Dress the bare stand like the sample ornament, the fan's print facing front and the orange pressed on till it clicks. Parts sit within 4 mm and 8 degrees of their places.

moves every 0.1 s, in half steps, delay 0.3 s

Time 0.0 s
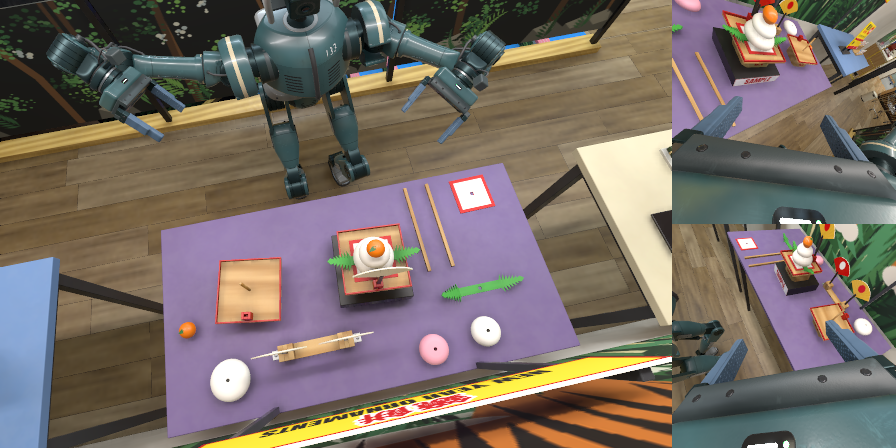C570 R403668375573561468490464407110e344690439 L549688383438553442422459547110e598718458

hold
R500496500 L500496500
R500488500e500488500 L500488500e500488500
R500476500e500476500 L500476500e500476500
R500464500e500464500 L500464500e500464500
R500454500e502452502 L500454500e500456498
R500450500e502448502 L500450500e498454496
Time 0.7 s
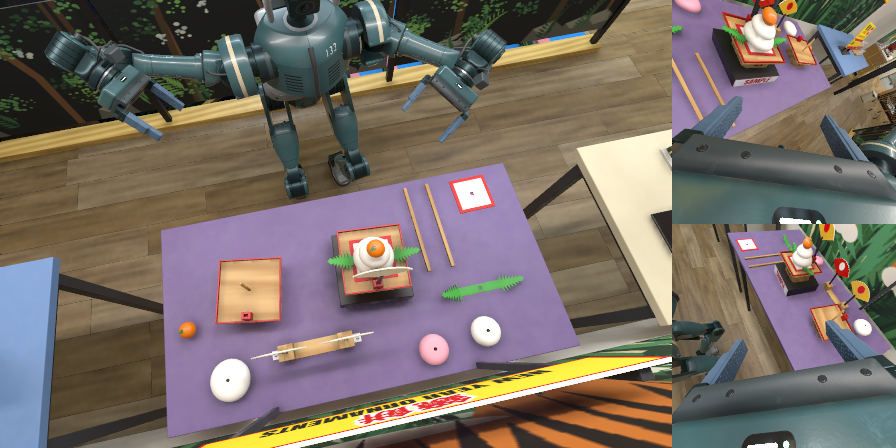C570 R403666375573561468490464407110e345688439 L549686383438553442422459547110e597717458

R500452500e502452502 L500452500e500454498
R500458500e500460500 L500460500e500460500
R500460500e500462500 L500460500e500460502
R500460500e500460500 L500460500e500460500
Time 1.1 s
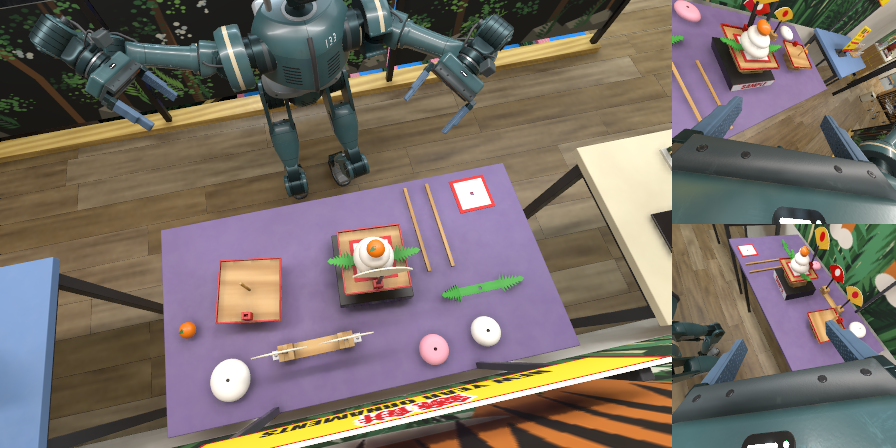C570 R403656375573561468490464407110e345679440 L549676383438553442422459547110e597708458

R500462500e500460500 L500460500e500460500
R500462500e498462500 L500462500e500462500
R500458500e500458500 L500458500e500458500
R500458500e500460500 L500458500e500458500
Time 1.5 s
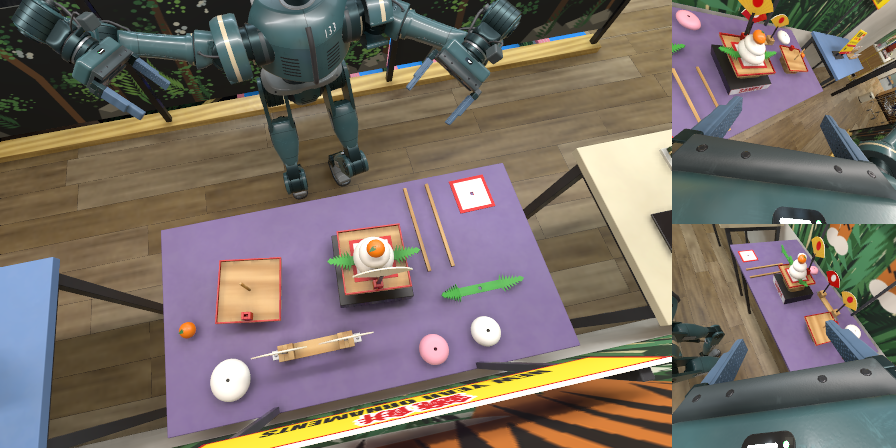C570 R403648375573561468490464407110e345670440 L549667383438553442422460547110e597699458

R500460500e500460500 L500460500e500460500
R500460500e500460500 L500462500e500460502
R500458500e500458500 L500460500e500458500
R500460500e500460498 L500460500e500458500
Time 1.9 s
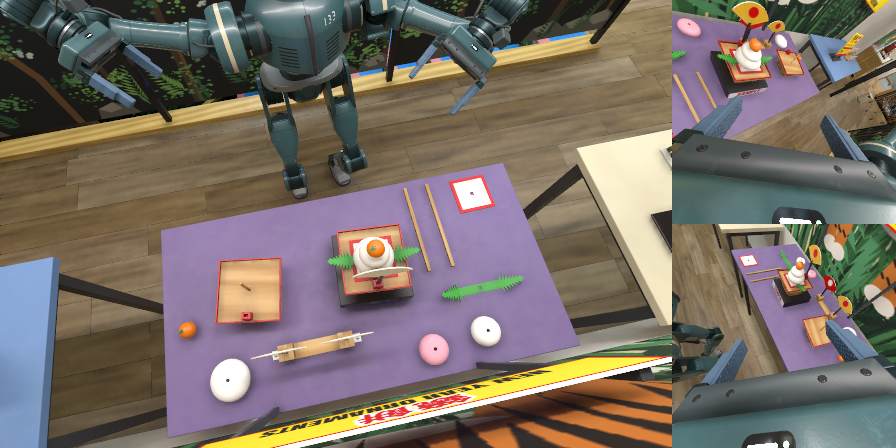C570 R403639375573561468490464407110e345661440 L549659383438553442422460547110e597691458

R500460500e500462498 L500460500e500460500
R500464500e500464500 L500462500e500462500
R500466500e498466500 L500466500e500464502
R500474500e496476496 L500474500e502470506
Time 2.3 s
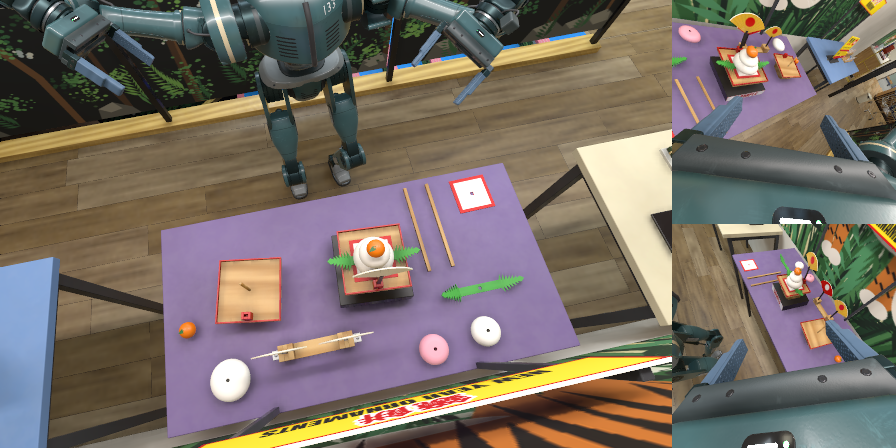C570 R403630375573561468490464407110e345653440 L549650383438553442422459547110e597682458

Re496490494 L500486500
hold
hold
R500498500
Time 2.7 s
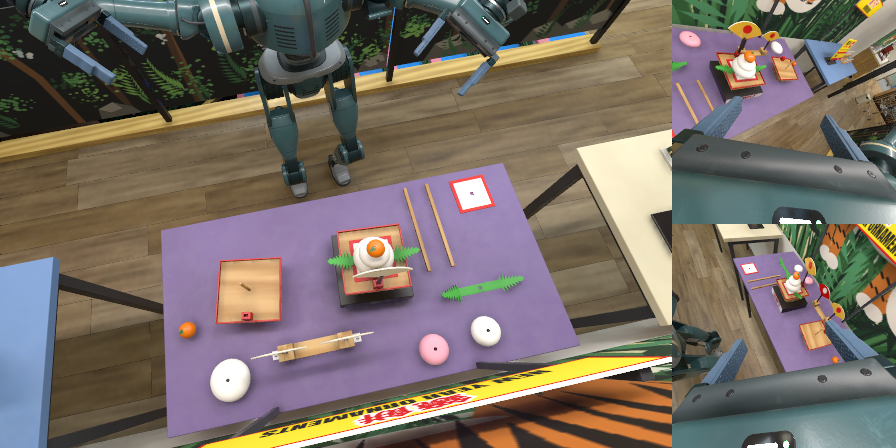C570 R403624375573561468490464407110e345646439 L549644383438553442422460547110e598675458

hold
L500500500
L496506490500498496500
L491514476502492492500
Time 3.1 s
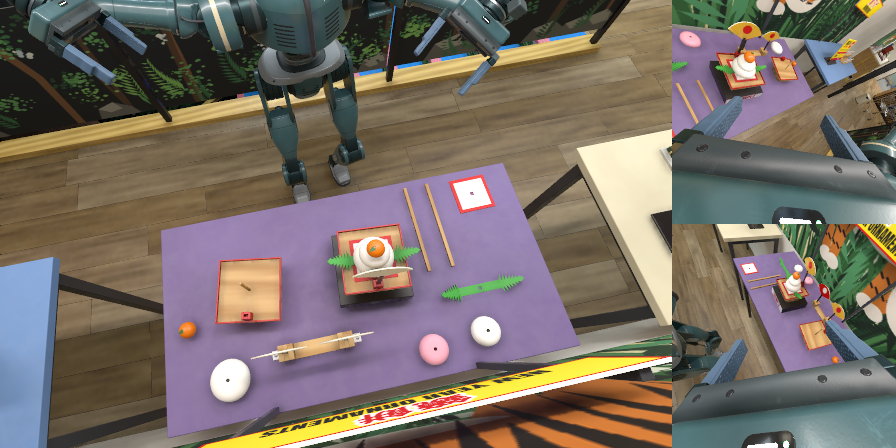C570 R403624375573561468490464407110e344646439 L549644383438553442422460547110e598674459

L482526455504486486500
L476536439505482480500
L471542427505478476500
L469546421507476474500
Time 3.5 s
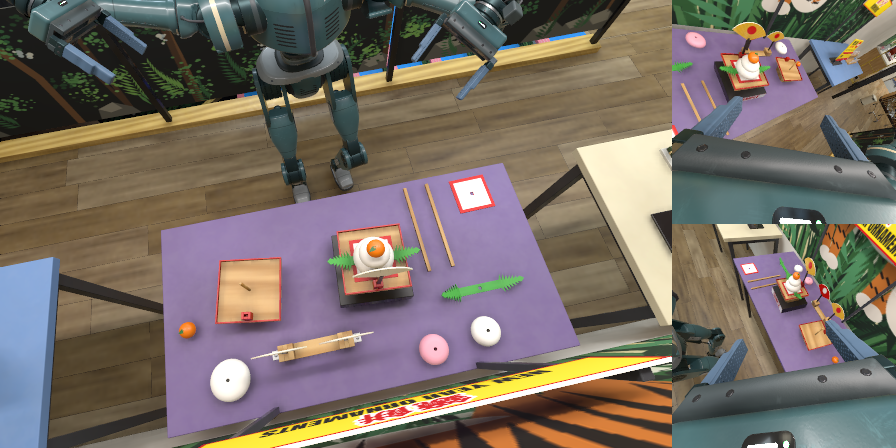C570 R403624375573561468490464407110e344646439 L548646380442556441418462544110e597673457

L469546421507474474500
L469546421507474474500
L471544425505476474500
L472540431505478476500
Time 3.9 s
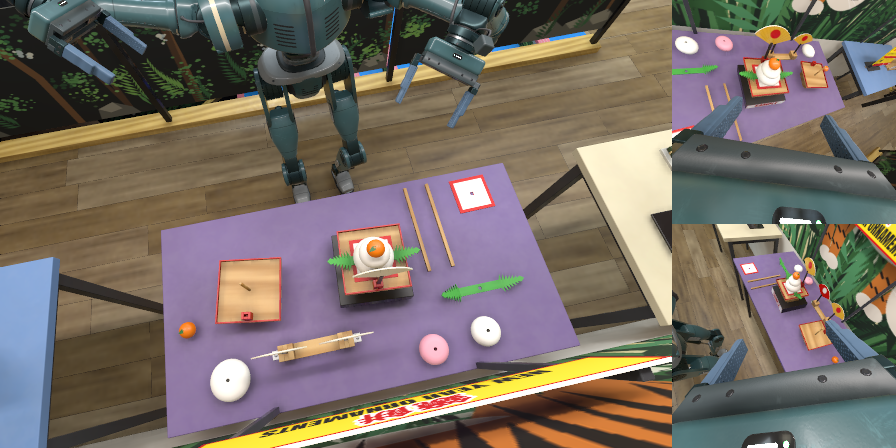C570 R403624375573561468490464407110e344646439 L542655364463567436407476529110e592670447

L478534443505482480500
L483526457504486486500
L489518470502488490500
L491512478500492492500
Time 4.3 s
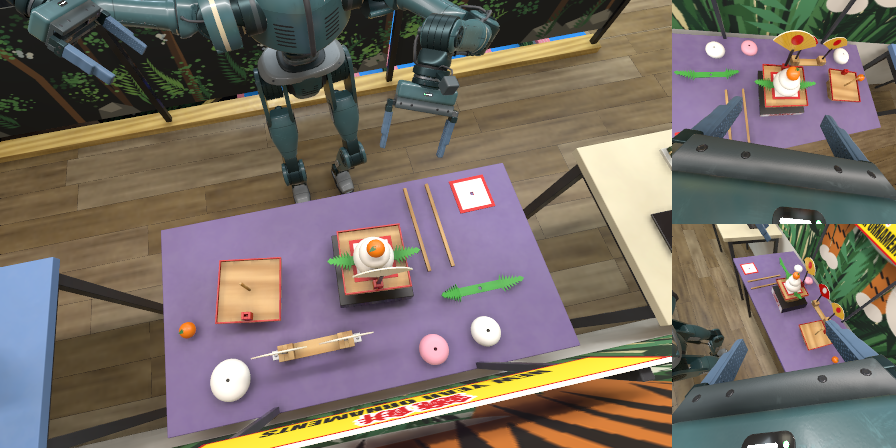C570 R403624375573561468490464407110e344646439 L536664349486574435401492512110e582666435

L495508484500496494500
L496506490
L498504496500498498500
hold
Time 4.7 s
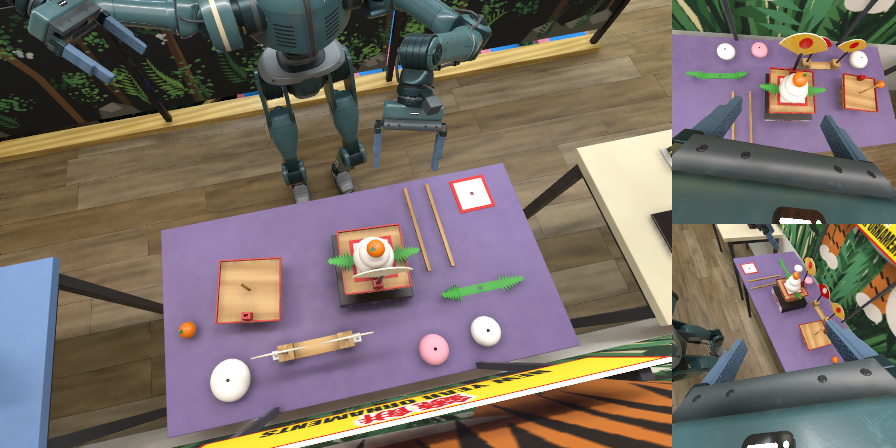C570 R403624375573561468490464407110e344646439 L534668343496576435400499505110e576664429

hold
L500498500
hold
hold
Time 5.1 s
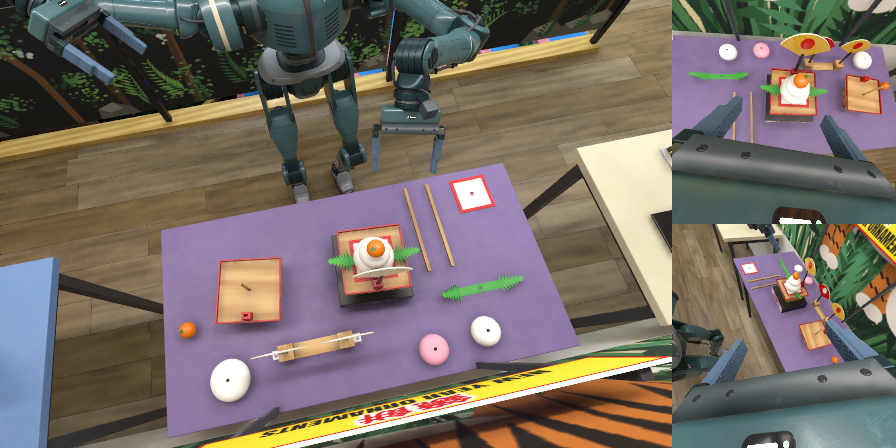C570 R403624375573561468490464407110e344646439 L534668342498576436400501503110e575663428

L500500504500494500500
L500500510498488500500
L497498518496478498500
L499498524494470498500
L497498526494466498500
L499500528494464496500
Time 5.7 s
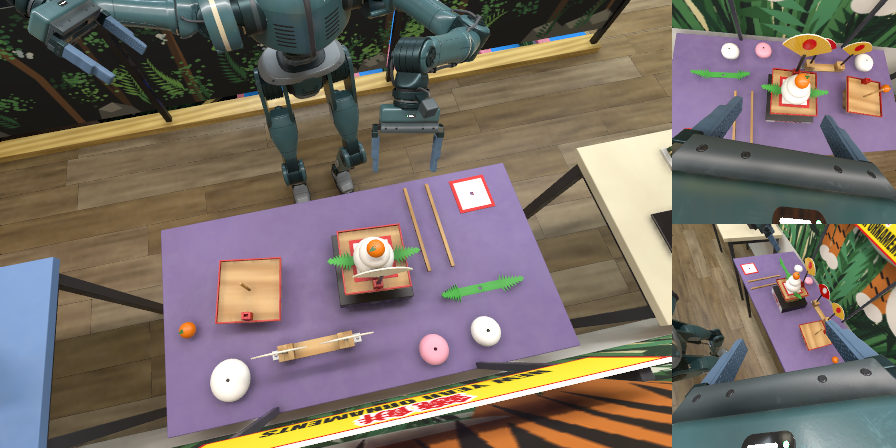C570 R403624375573561468490464407110e344646439 L534668342501576435400500499110e575663428

L497500530494464496500
L497500530494464496500e486482492
L497498528494464496500e486470494
L497498530494464496500e486464496
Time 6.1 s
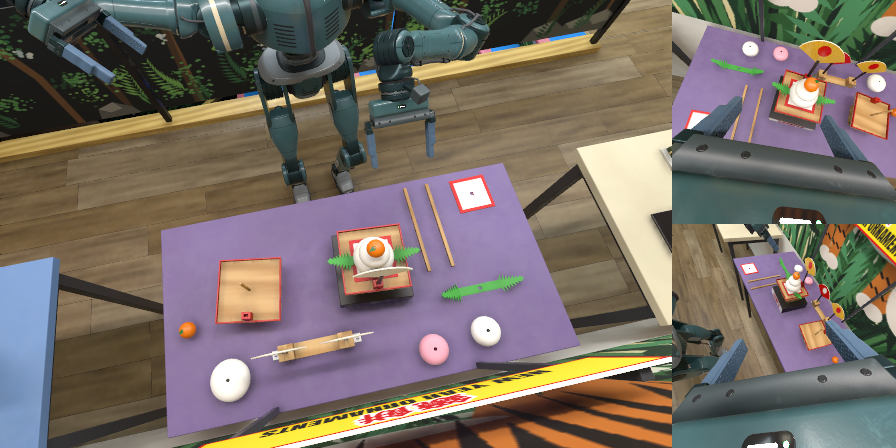C570 R403624375573561468490464407110e344646439 L533668348518573434403502476110e574662428

L497498530494464498500e480462493
L499498530494464498500e480460495
L497498532494464496500e478460495
L497500532494464496500e474464493
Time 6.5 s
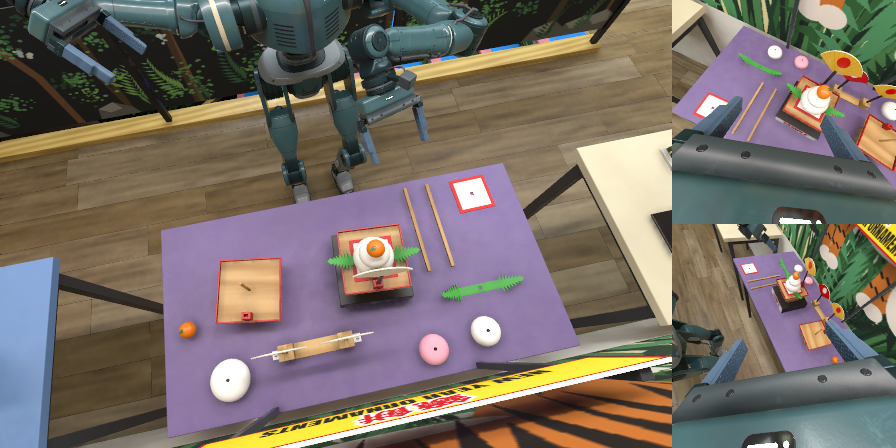C570 R403624375573561468490464407110e344646439 L532668354537569438413503451110e571656426

L495500530494466498500e474458497
L497500528496470498500e476448503
L497500522498476498500e478448507
L499500518498482498500e482458507
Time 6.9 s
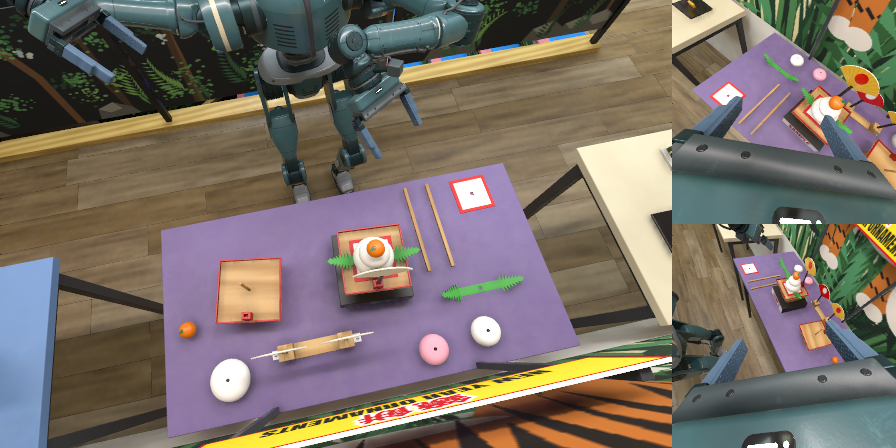C570 R403624375573561468490464407110e344646439 L532667361554565446428502430110e566648425

L498500512498486500500e486472506
L500498510498490500500e490480504
L500500506e492484504
L498500504500498500500e494486504
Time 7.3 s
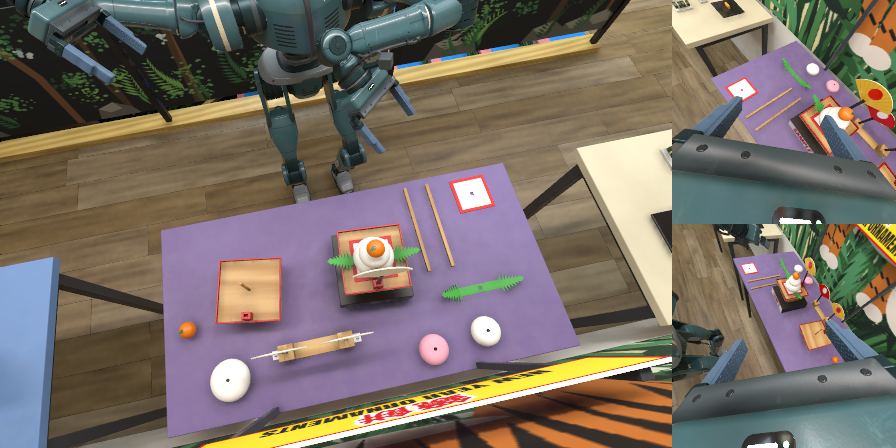C570 R403624375573561468490464407110e344646439 L531667366564562455443501418110e561639426

L498500502500498500500
hold
hold
hold
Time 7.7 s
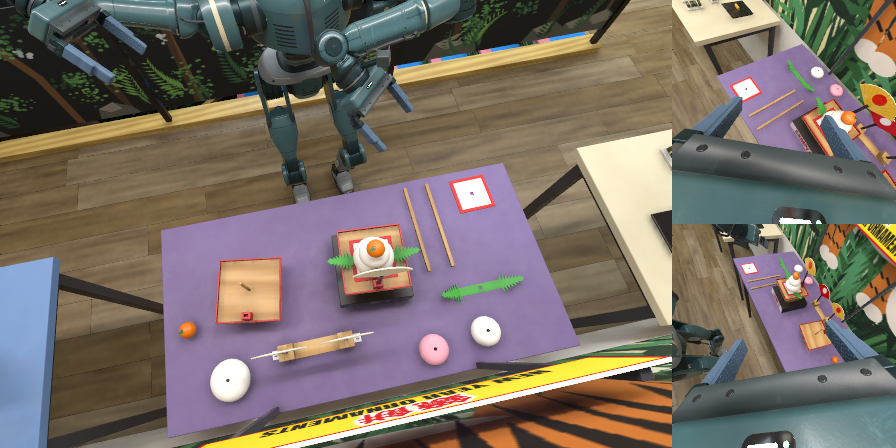C570 R403624375573561468490464407110e344646439 L531667367566562458447500415110e560635427

hold
L514514500502502502465e512494508
L528530501502502504500e523490519
R502500500 L550548502504502506500e535484531
L564564502506502508500e545486538
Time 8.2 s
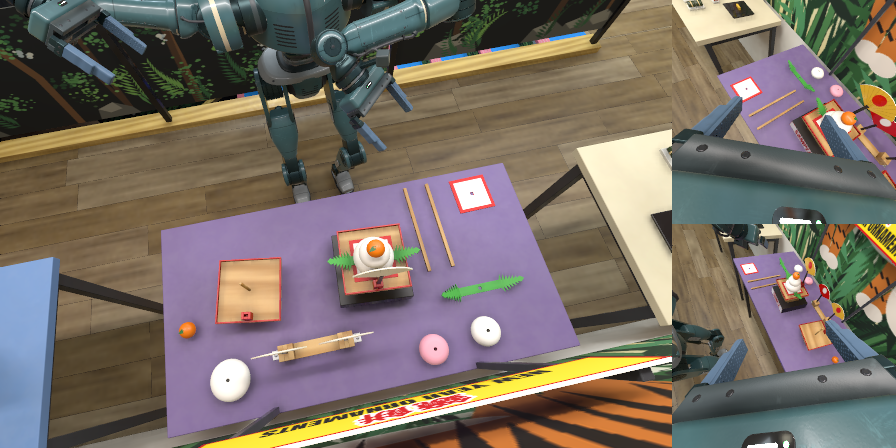C570 R403624375573561468490464407110e344646439 L531667367567562458447500415110e559635427

L574574503508502510500e557506536
L578578503510504512500e563528532
L580580503510504512500
L578578503508504510500
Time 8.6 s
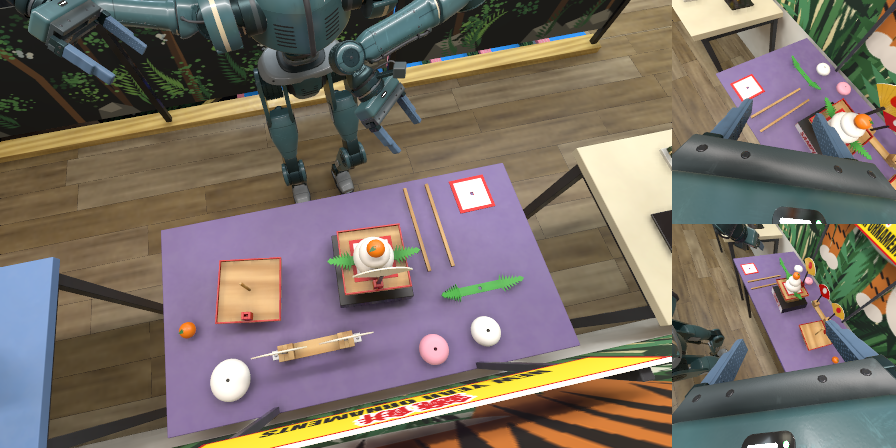C570 R403624375573561468490464407110e344646439 L540676367564565459446500416080e566632432

L578578503508502510500
L576578503508504510500e553556534
L578578503508504512500e549556536
L578578503508504512500e541548535
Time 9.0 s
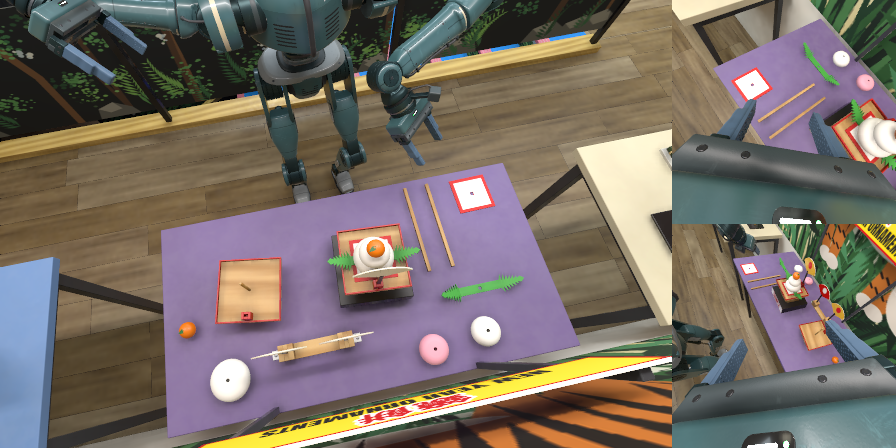C570 R403624375573561468490464407110e344646439 L557693368557573462444501417075e579639439

L580578503508502510500e533538533
L578578503508504510500
L576578503506504510500
L576578505506502510500
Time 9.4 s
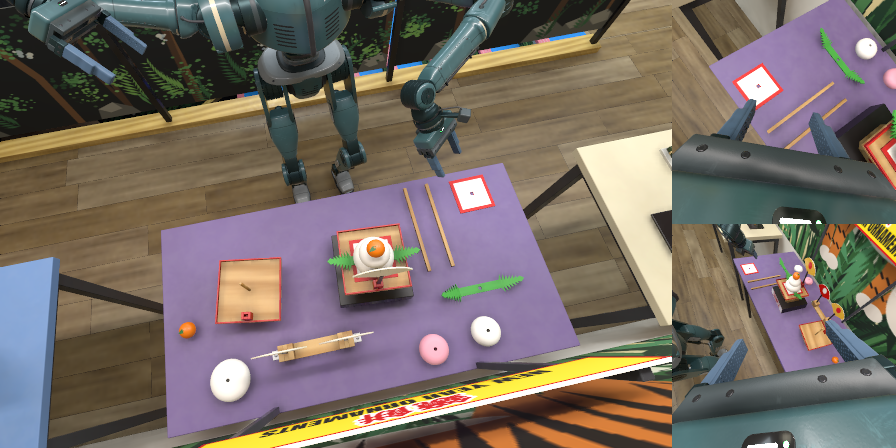C570 R403624375573561468490464407110e344646439 L571708369550579465442501419075e589650447

L572574502508502510500
L566568502506504510500
L548560502504504506500
L530550501502502504500
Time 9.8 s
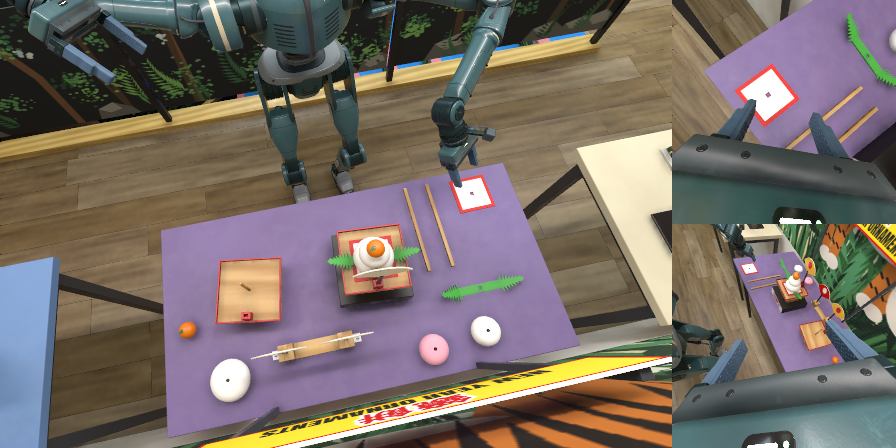C570 R403624375573561468490464407110e344646439 L590727370542585468440500420075e595658453

L514538500e496508492
L506528500e496508490
L500518500500500500500
L500512500
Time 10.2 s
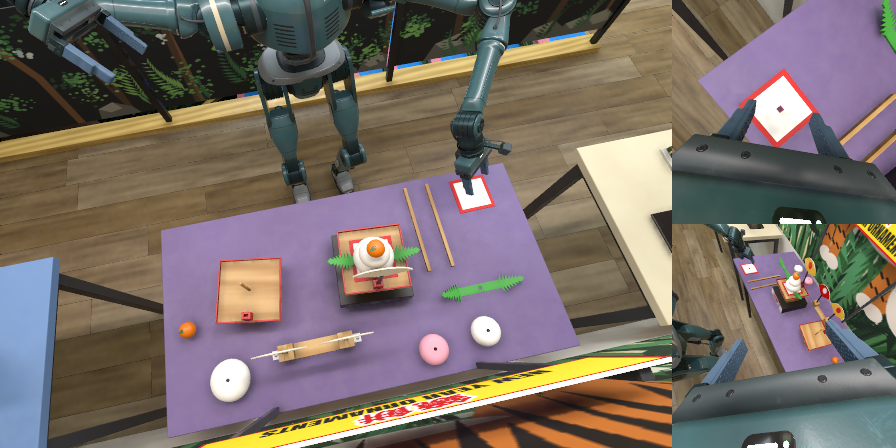C570 R403624375573561468490464407110e344646439 L600738370537588471438500421075e596665454

hold
hold
hold
hold
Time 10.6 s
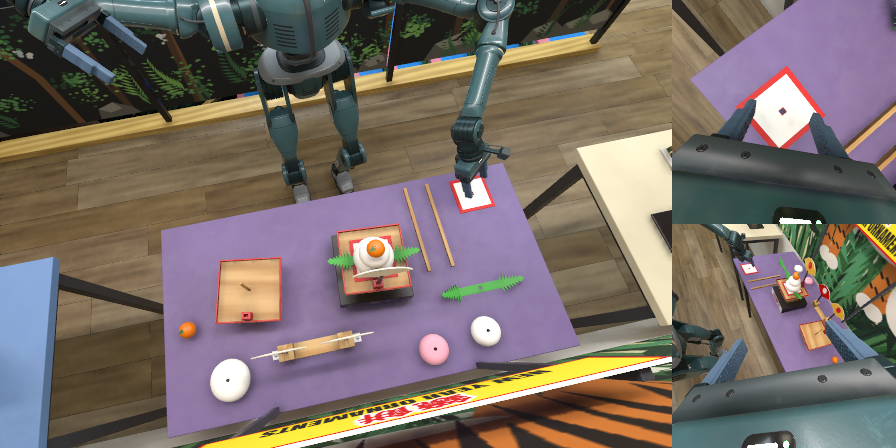C570 R403624375573561468490464407110e344646439 L601744370537588471438500422075e596666453

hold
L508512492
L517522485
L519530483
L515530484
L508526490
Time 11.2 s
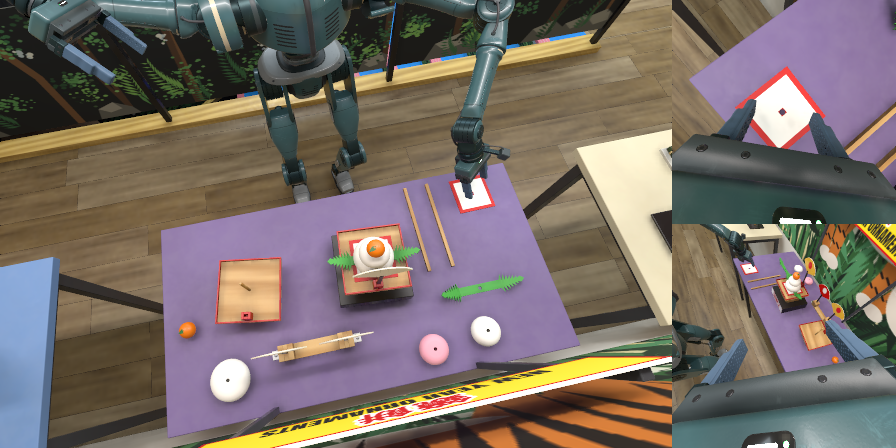C570 R403624375573561468490464407110e344646439 L602745370537588471438500421075e595667453

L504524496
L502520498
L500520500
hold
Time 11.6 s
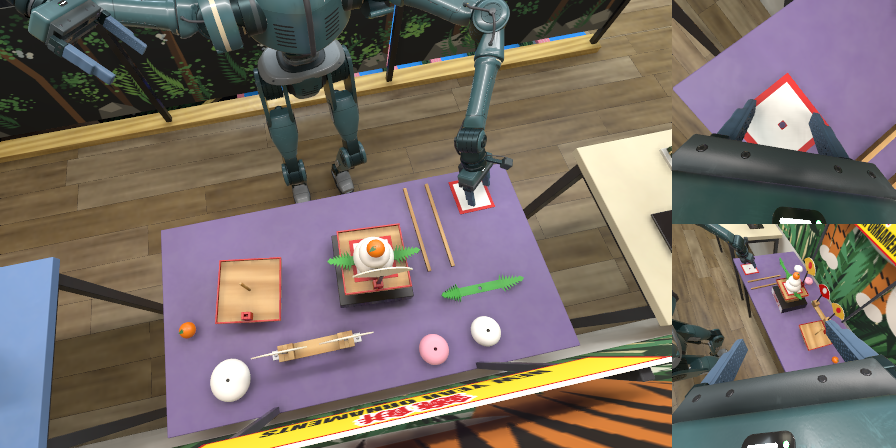C570 R403624375573561468490464407110e344646439 L605751367537588471438500421075e593670450

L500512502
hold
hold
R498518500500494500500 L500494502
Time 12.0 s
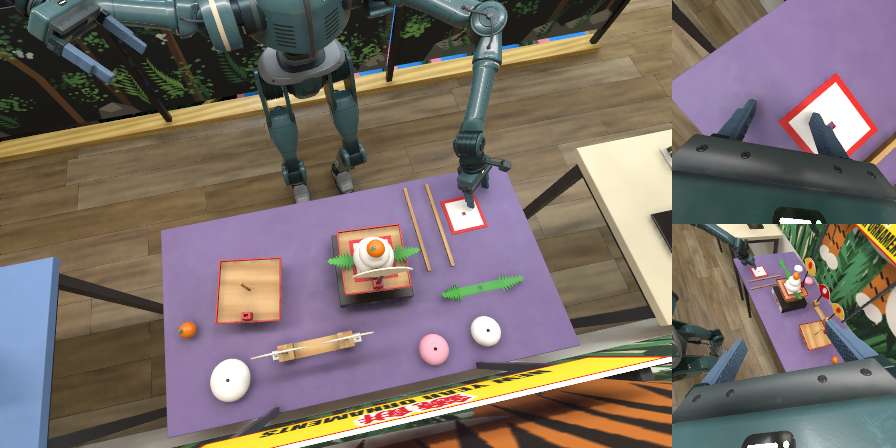C570 R403624375573561468490464407110e344646439 L605753366537588470438499421075e593672449

R494538504500488500500 L498476500
R490550506500484500500 L494464494
R490552506500482500500e515610406 L486464490
R492552504500480502500e538620381 L484468485500500498500
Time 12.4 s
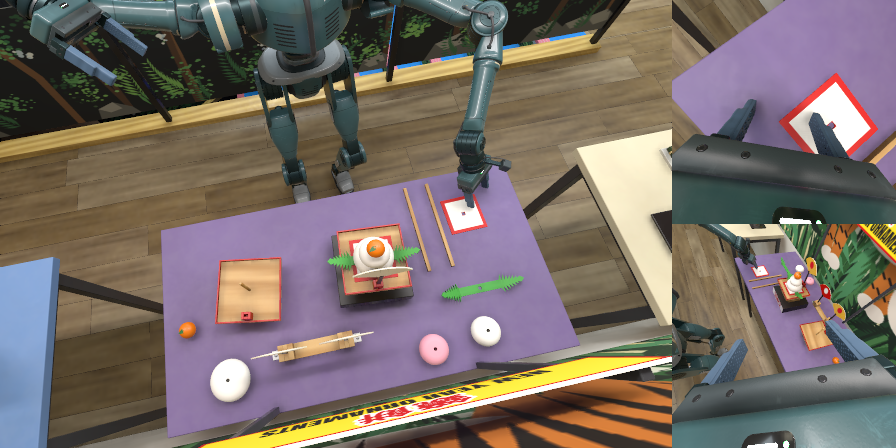C570 R403625375573561469491464407110e344647438 L605753367536588470438499422075e593672449

R496550496502484500500e537590417 L483472481
R502530486502488500500e509522482 L477478475
R507512478500490502500e483470525 L469478471498500498500
R509502472500492500500e489466516 L467480469
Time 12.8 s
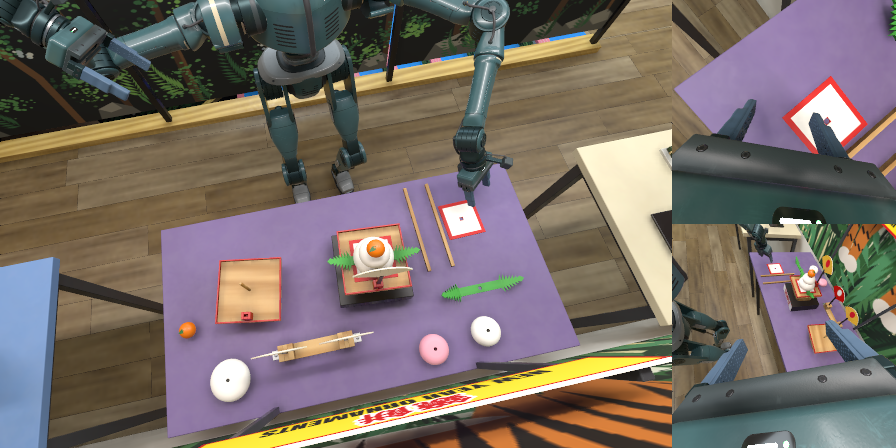C570 R401637376577561480505463407110e347669421 L603745364537588471438500422075e593668449

R511492470500498500500 L473488473498500498500
R515474473500504500500e528498445 L479498479e492498488
R517460477500508500500 L484504485
R521458477500510500500 L486502486498500498500
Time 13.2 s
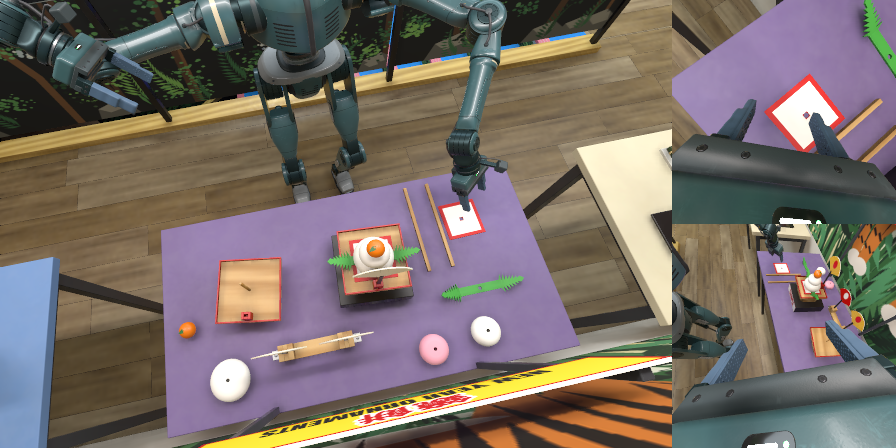C570 R403640371578561486511464407110e347669420 L597741358538587470438500421075e590667444

R519456475500512500500 L486504486
R523436469498516500500e544458449 L488510490
R527414463498520500500e543430457 L494518494e490506490
R521404483498522500500e529416483 L500518498
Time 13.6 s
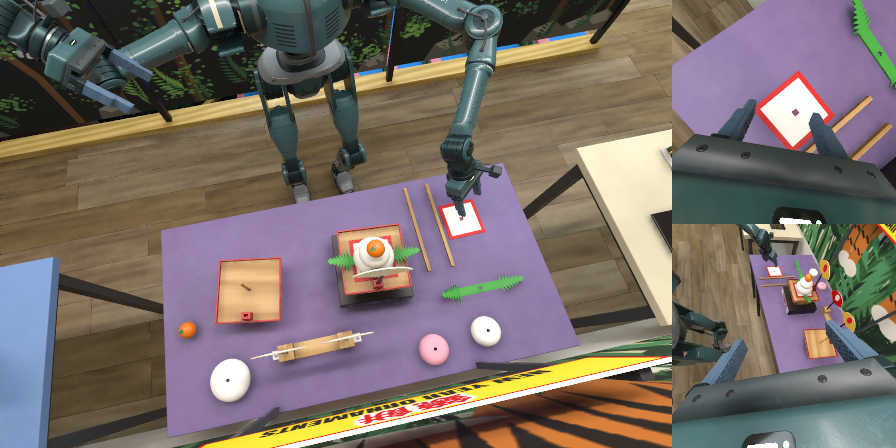C570 R406632366577561481506464407110e355667408 L593741354539587469438500421075e587667440

R504410512498520500500e512424506 L500510500
R478444547498514500500e481456535 L498504502
R464480567e456488557
R464504563500500498500e454508554 L500500500
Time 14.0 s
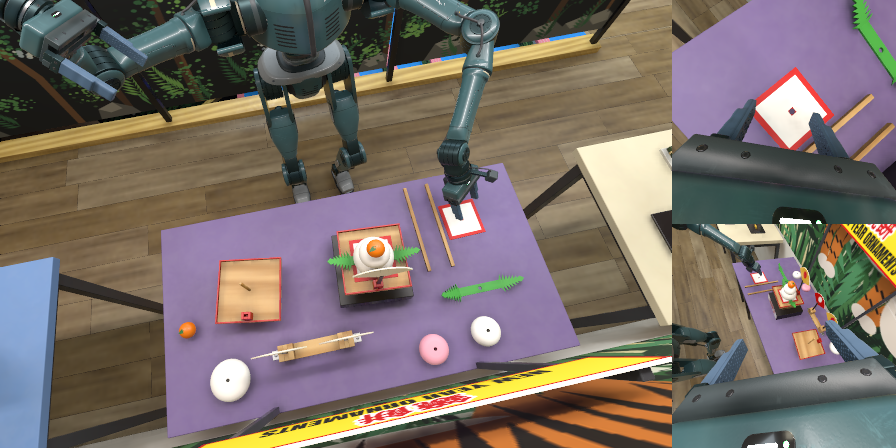C570 R411615361573562471493464407110e363654400 L592744353539586469438500421075e585668438

R474510545
R489508522
R498502506500498500500
hold
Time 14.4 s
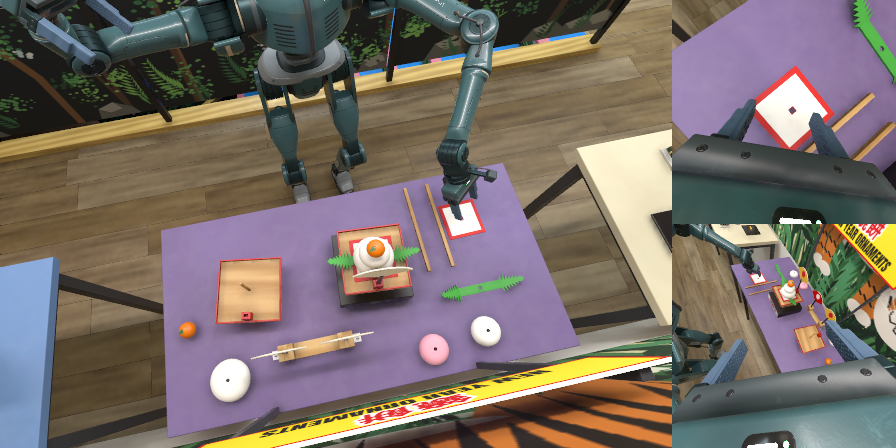C570 R404611373572561468489464407110e357649409 L592745353539586469438500422075e585669438

hold
L496500492
R500500500 L491500484
L489500482
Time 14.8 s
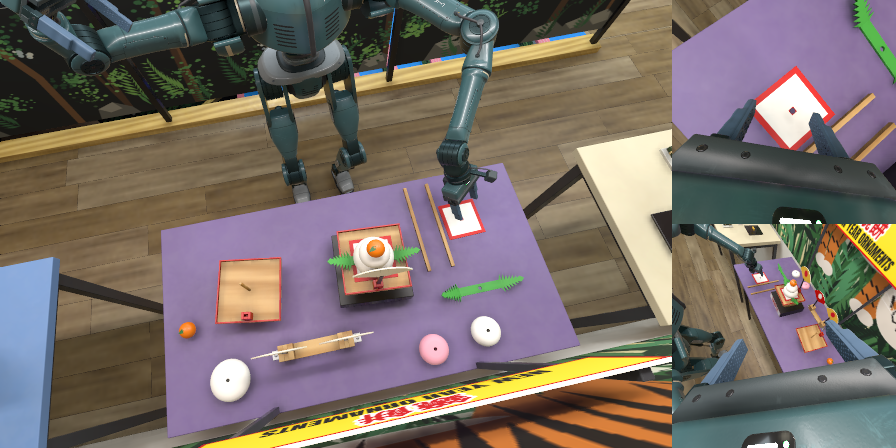C570 R403611375573561468490464407110e355650411 L592745353539586469438500421075e585669438

L492500486
L494500490
L498500494
L498500496
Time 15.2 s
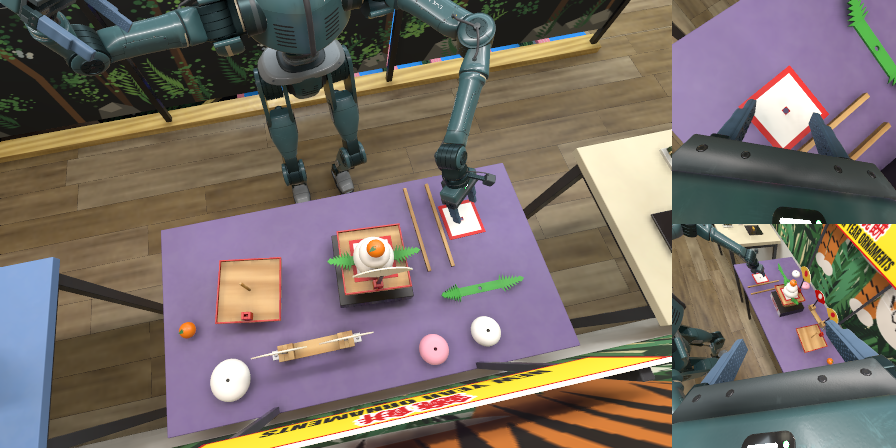C570 R403612374573561468490464407110e355650411 L590745350539586469438500422075e583669436

hold
hold
hold
hold
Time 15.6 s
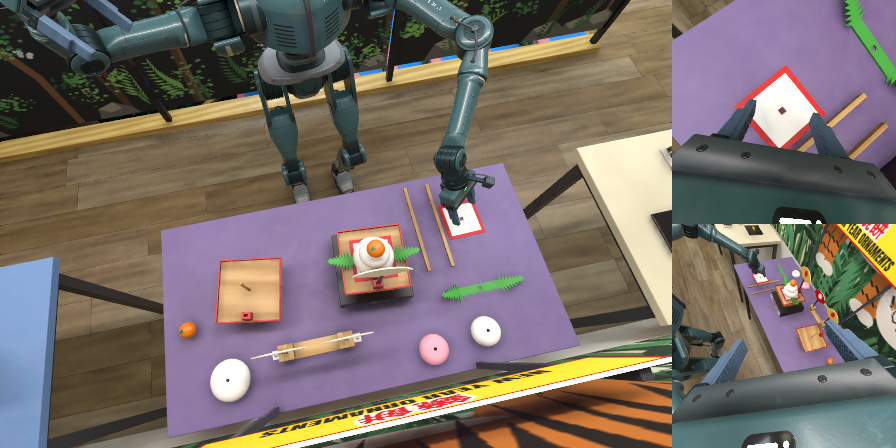C570 R403611375573561468490464407110e355650411 L590745349539586469438500421075e582670435

L510510492
L521520485
L521526481
L519526485
L510524490
L506524496
